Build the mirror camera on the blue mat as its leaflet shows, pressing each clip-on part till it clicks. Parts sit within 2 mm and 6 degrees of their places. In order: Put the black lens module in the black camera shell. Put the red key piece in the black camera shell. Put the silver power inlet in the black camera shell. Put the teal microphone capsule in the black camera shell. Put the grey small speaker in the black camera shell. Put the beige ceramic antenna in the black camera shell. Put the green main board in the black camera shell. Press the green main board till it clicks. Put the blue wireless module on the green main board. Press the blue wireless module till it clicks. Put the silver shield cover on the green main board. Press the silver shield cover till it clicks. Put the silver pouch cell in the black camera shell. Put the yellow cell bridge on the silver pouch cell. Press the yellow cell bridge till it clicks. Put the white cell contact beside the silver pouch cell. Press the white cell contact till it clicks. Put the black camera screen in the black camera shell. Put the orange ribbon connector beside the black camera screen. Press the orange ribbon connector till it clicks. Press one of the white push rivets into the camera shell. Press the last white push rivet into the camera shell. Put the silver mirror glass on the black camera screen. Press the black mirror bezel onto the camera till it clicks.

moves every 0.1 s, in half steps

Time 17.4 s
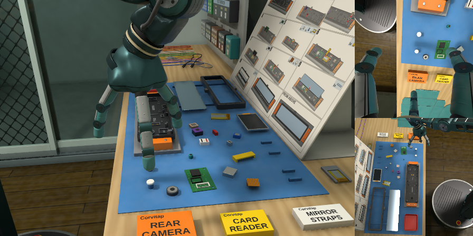C524 R484558370500600500596500471148t500416653i573542653m427542653e445475390

hold
B505500496
B518500487
B534499475
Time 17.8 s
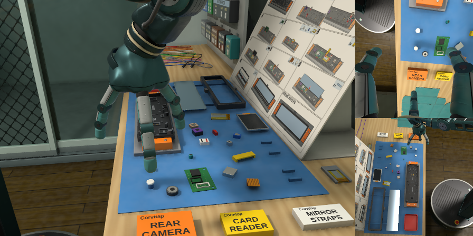C524 R486557366501600499595499469148t500416653i573542653m427542653e448476388

R509506495 B545499466
B549498464
R507504495 B545499467
B533499476
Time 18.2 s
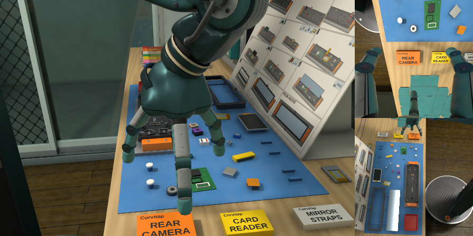C524 R501559346499600500591501460148t500416653i573542653m427542653e462475373

B517500488
R488492509 B510500498
B519500504
B534500506
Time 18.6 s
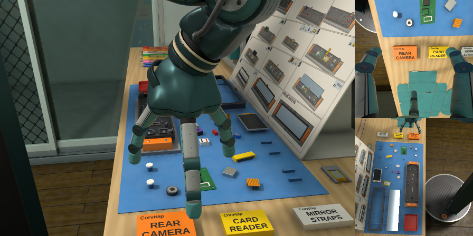C524 R504556343501600499591499459148t500416653i573542653m427542653e469475368

B543500507
B543500507
R508506494 B533500505
B517500503
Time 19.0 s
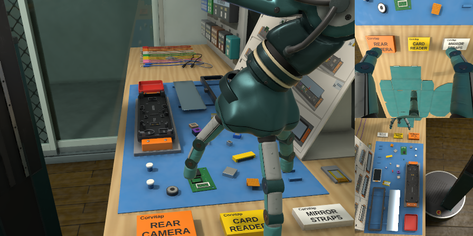C524 R524560337499600500592501460148t500416653i573542653m427542653e486475363

hold
hold
hold
hold
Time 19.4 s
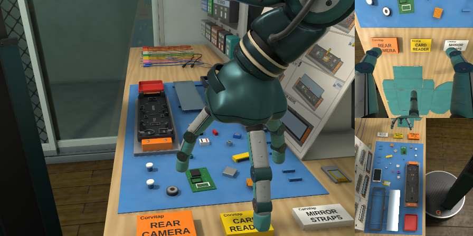C524 R521557339501600499592499460148t500416653i573542653m427542653e486476363

hold
hold
hold
hold
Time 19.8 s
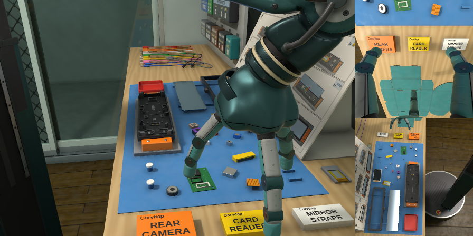C524 R524559337499600500592501460148t500416653i573542653m427542653e487475362

hold
E501500
E514502
E541507
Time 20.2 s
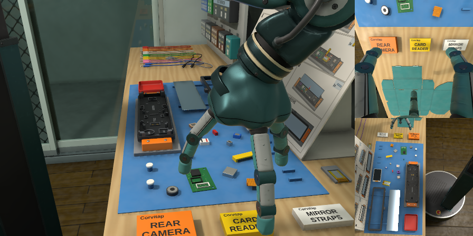C524 R522558338500600500592500460148t500416653i573542653m427542653e486475362

E572512
E592515
E592515
E570512
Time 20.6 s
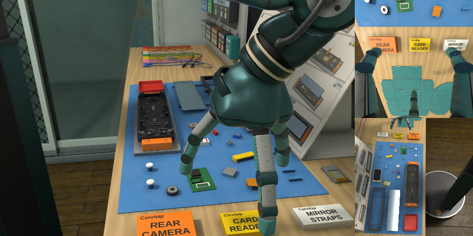C524 R522558338500600500592500460148t500416653i573542653m427542653e486475362

hold
hold
hold
hold
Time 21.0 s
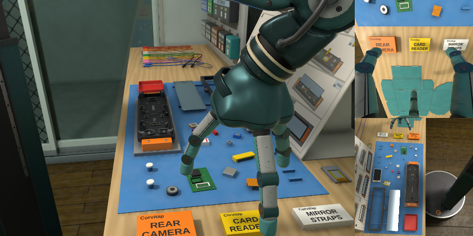C524 R523558338500600500592500460148t500416653i573542653m427542653e486475362

hold
hold
hold
hold
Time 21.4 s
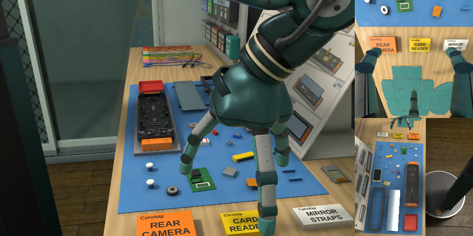C524 R523558338500600500592500460148t500416653i573542653m427542653e486475362

hold
hold
hold
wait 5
R505502508500496500500t500505500i495497500m505497500
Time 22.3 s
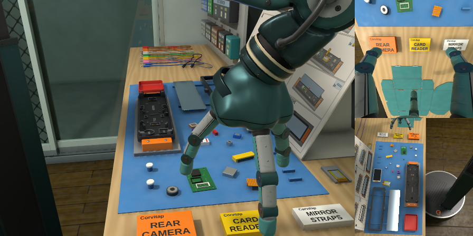C524 R523558338500600500592500460148t500416653i573542653m427542653e486475362

R510506518501490498500t500511500i491495500m509495500
R517510534499482497500t500511500i490494500m510494500
R524514548499474497500t500509500i491495500m509495500
R530516566499464497500t500506500i491495500m509495500
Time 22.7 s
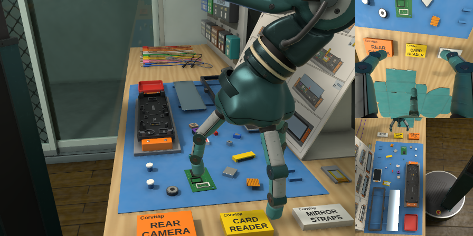C524 R526560343501600500595499470129t500427653i563536653m437536653e488477367

R533520579500458496500t500505500i491495500m509495500
R528524591500454496500t500505500i491495500m509495500
R524522598500450496500t500507500i491495500m509495500
R517520600499448497500t500508500i490495500m510494500
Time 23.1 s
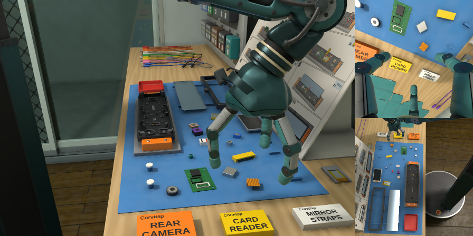C524 R533565364504600501600496508105t500435653i551529653m449529653e489483381

R510520601499448497500t500508500i490494500m510494500
R502520603499448497500t500508500i490494499m510494499
R495518603501448498500t500508500i490494494m510494494
R486514602500448500500t500508500i490494489m510494489
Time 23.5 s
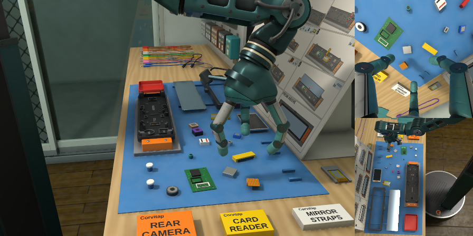C524 R534569387505600503589495546078t500446653i538522651m462522651e484490396

R480514600498446499500t500509499i489494485m511494485
R472512598498446499500t500512494i490494490m510494490
R464508595499446502500t500512490i492495495m508495495
R456502593499446502500t500511487i497498498m503498498
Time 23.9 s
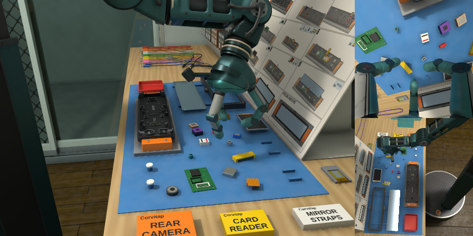C524 R528571409503600503562496578049t500460647i525515637m475515637e474497408

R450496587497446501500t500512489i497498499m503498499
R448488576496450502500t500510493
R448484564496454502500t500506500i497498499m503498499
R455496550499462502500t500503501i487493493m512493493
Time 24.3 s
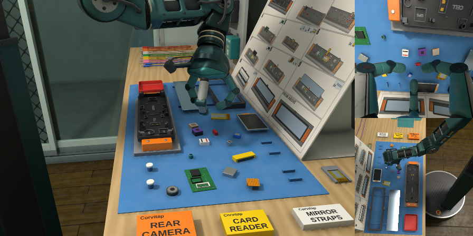C524 R517569426501600501528499596036t500473637i522513636m478513636e461503415

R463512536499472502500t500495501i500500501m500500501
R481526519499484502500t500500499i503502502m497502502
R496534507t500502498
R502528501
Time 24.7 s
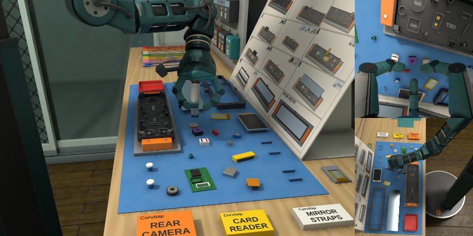C524 R512574431500600500514500599035t500472637i521512636m479512636e458505417

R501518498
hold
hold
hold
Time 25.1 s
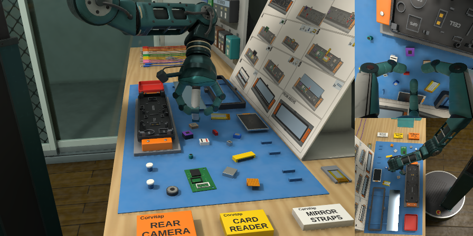C524 R512576431500600500515500599035t500474636i522513637m478513637e458505417

R498492499498498499500t500495501i505503500m495503500
R498484499498496499500t500491505i510505506m491505506
R492472497498490496500t500487511i513507513m487507513
R485462493495482492500t500488513i510506513m490506513
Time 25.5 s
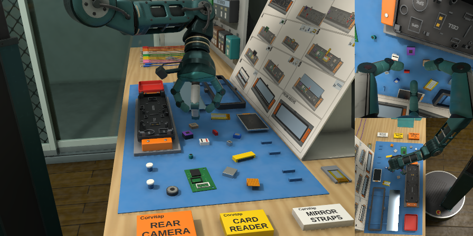C524 R511573431502600499511501599054t500465642i531518643m469518643e455506416

R477470488488470500500i506504508m493504508
R475484484482462510500
R473492483478458520500
R473494483477456526500
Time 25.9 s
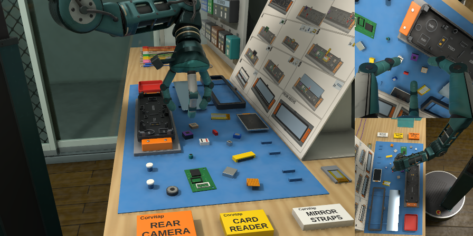C524 R506568427497599487483512598069t500458651i537522651m462522651e450508415

R473494483478454524500t500498500
R468492483482454522500
R468494483486458519500
R475500484488466519500
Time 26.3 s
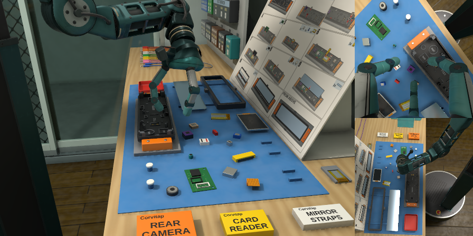C524 R499566423488595471449519584070t500456651i537522651m462522651e445509414

R485518490492476514500
R492538495496488507500
R498542499
R502534501
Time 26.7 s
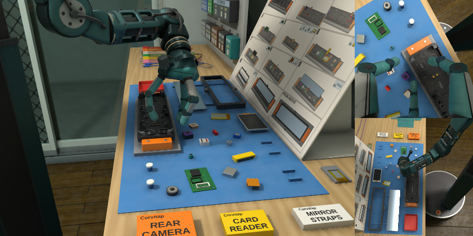C524 R497573421485593465439519577070t500456651i537522651m462522651e444510414

R500522500
R498514499
hold
hold
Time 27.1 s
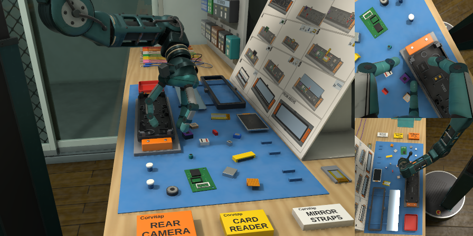C524 R497576421485593465439519577070t500456651i537522651m462522651e445509414

hold
hold
R500502500
R500504500
R500506500
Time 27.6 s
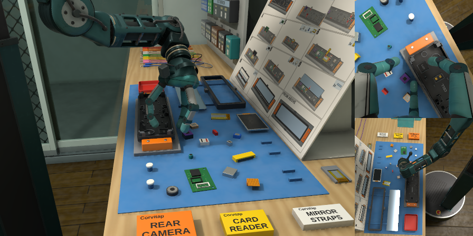C524 R497577421485593466439519577070t500456651i537522651m462522651e445509414

R500508500
R500512500
R503514499
R505512496
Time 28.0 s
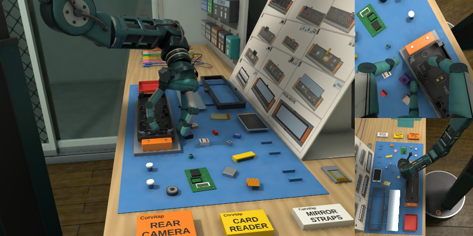C524 R497579421485593465439519577070t500456651i537522651m462522651e446509415

R509508494
R510504492
R510502492
R510500492
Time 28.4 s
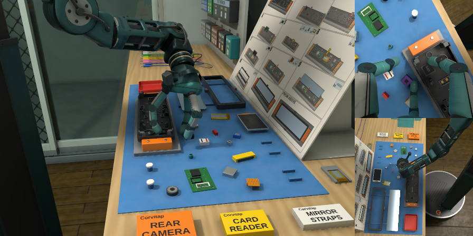C524 R499580420485593466439519577071t500456651i538522651m462522651e447509415

R508500491
R505502492
R504500493
R504500498
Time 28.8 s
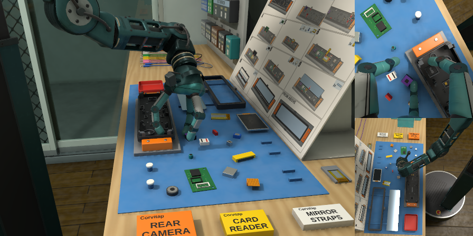C524 R500580418485593466439519577070t500456651i537522651m462522651e447509415

R503500499
hold
hold
R496498502
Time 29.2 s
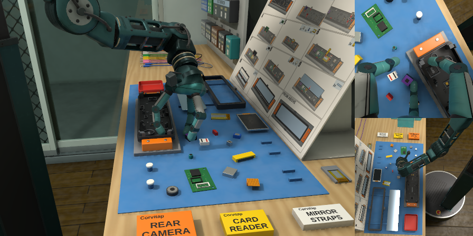C524 R501580418485593466439519577070t500456651i537522651m462522651e448509415

R492494505
R492486505
R496476502
R499470502
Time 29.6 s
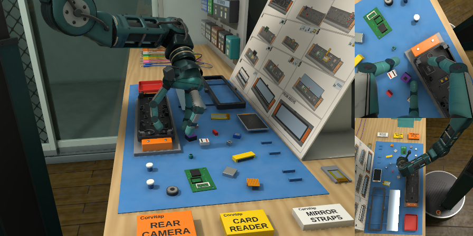C524 R499576419486593466439519577070t500456651i537522651m462522651e446509414

R500468500
R500480500
hold
R500500500
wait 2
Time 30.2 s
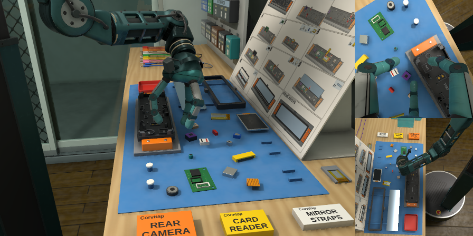C524 R499573419485593466439519577070t500456651i537522651m462522651e445509414

hold
R500490500t500505494i495497493m505497493
R500482500t500510489i490494486m510494486
R502472501502504497500t500512487i490494487m510494487
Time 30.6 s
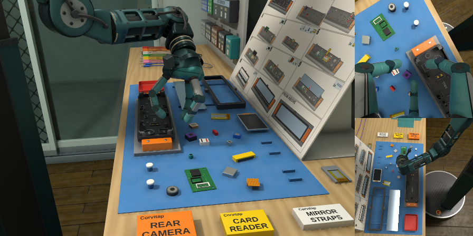C524 R499571419486593466439519577058t500462645i531518644m468518644e445510413

R504470500504512493500t500510491i491495492m509495492
R512486503507526488500i493496497m507496497
R517506506512540481500t500503498i497498499m503498499
R521516508515548479500t500503500i497498500m503498500
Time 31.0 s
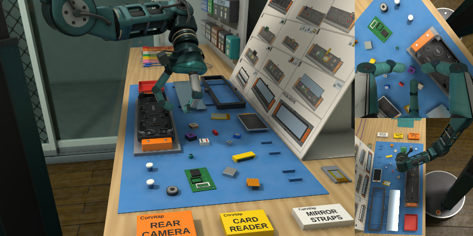C524 R502568420489596474456519588037t500472637i522513637m477513636e446509413

R521518508517548480500t500496503i496498499m503498499
R519516507518546483500t500505497i487493493m513492493
R516514505517542485500t500504498i497498499m503498499
R514512504515536488500t500511495i493496496m507496496
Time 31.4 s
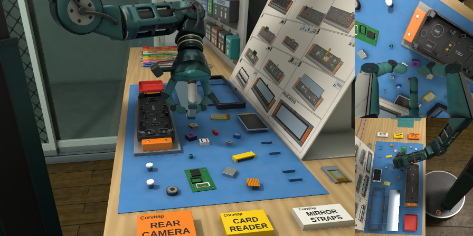C524 R506572422496599489492510599022t500475635i514508633m485508633e450508413

R513514506514530492500t500501501i507504503m494504503
R511518505510524495500m494503503
R508522503508520495500i506504503
R504520500507514497500
